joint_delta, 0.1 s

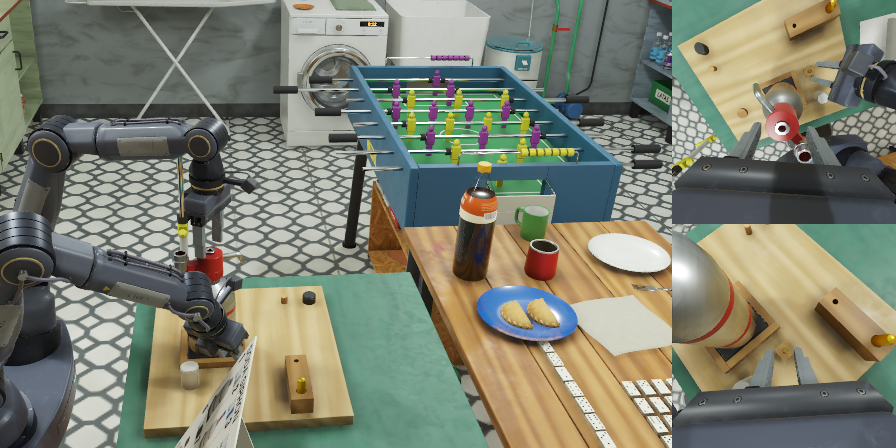R joints -14 25 -3 101 4 36 131, 514 -86 97, 29 39 -87, 81 -59 0, 28. L joints -52 38 -37 57 3 99 173, 476 32 285, -1 0 -100, -46 -89 0, 64. Torso joints 403. Base. Camera 499 -1351 1041, 15 88 -46, 99 -14 5

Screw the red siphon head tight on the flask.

R500500500500500499499500 L483500476553508451503500 B500500500
